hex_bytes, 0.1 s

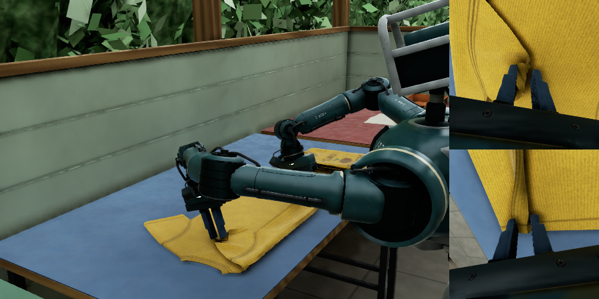R 232 546 1408, 27 95 -18, -79 33 52, 20. L -29 547 1160, 28 94 -17, -79 33 51, 20. Base. Camera 1354, -1 27 96, 100 2 0

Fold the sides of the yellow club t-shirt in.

7FF8327F779E80C7FBD1480082F7F47A1807800D0C800800800
